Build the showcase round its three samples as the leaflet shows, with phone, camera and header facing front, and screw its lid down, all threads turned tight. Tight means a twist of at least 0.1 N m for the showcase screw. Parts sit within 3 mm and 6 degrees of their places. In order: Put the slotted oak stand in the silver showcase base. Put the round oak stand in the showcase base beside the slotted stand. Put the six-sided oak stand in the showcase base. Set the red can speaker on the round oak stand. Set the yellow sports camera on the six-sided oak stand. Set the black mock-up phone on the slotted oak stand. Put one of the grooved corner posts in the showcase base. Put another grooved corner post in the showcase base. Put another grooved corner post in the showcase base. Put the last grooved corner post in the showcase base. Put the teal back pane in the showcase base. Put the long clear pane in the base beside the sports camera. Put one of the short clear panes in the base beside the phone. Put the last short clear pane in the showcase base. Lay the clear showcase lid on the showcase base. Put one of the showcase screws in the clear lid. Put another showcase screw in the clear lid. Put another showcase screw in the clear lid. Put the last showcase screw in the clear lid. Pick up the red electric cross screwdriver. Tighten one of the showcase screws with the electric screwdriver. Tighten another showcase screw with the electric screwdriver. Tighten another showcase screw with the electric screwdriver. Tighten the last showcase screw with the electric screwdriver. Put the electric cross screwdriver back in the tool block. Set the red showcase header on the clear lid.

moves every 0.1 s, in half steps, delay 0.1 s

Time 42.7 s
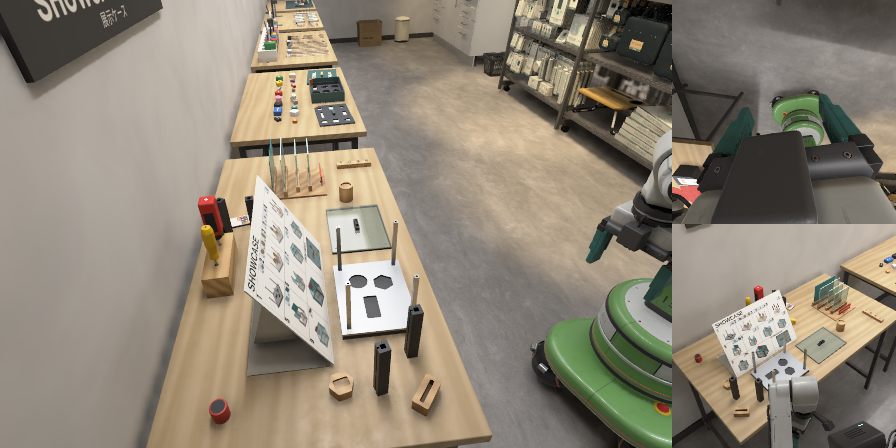C538 R618627370500600500456500590094e677604323

hold
R500496500
R500488500e500488500
R500476500e500476500
R501466502e500466500
R501456502e497460500
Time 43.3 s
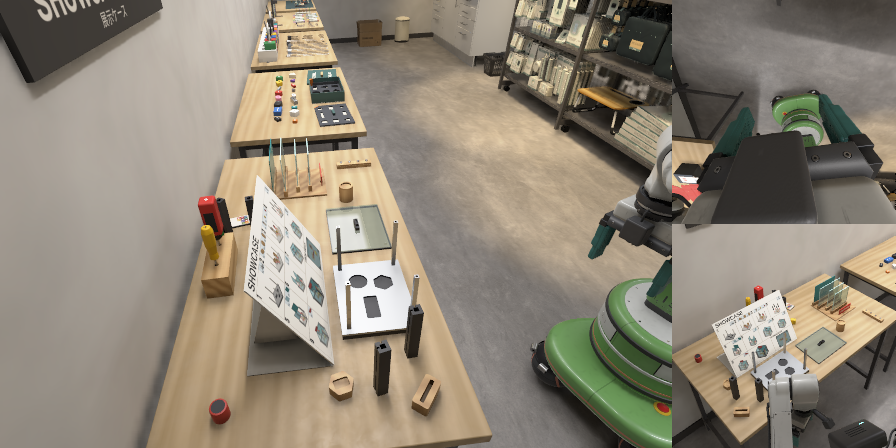C538 R618624370500600500456500590094e677602323

R500454500e497458500
R500462500e500464500
R500462500e503460500
R500456500e500456500
R500456500e500458500
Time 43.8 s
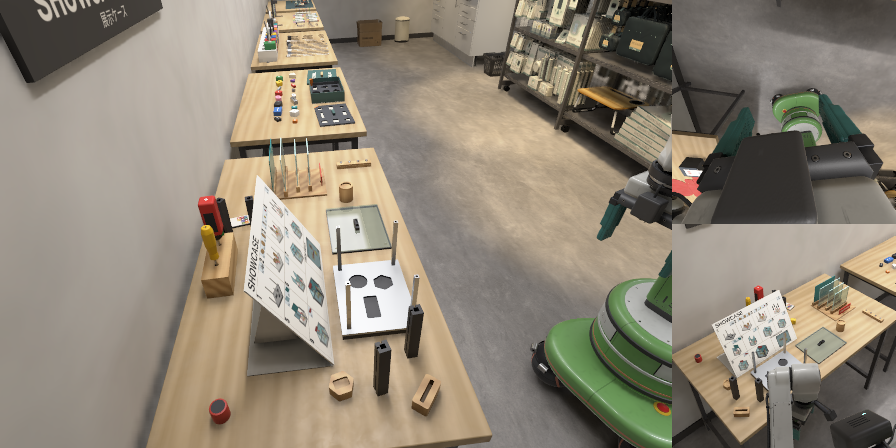C538 R618612370500600500456500590094e676591323

R500458500e500460500
R500458500e500458500
R500460500e500460500
R500462500e500462500
R501462502e500464500
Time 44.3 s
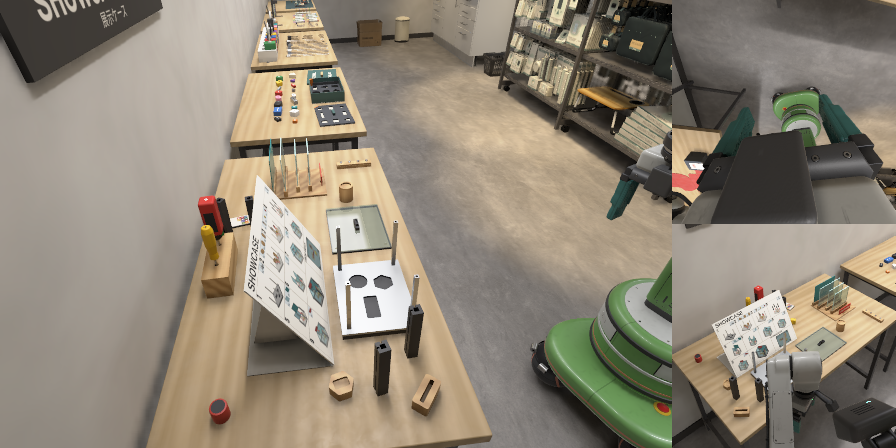C538 R618601370500600500456500590094e676580323

R501460502e500462500
R500458500e500460500
R500460500e500460500
R500462500e500462500
R500464500e500464500
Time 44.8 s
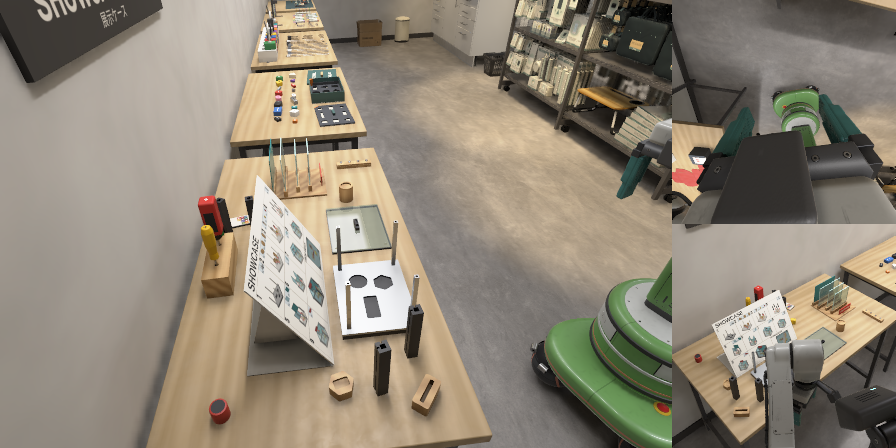C538 R618591370500600500456500590094e676569323

R500464500e500464500
R500464500e500464500
R501464502e500464500
R501470502e501470502
R500480500e503478500
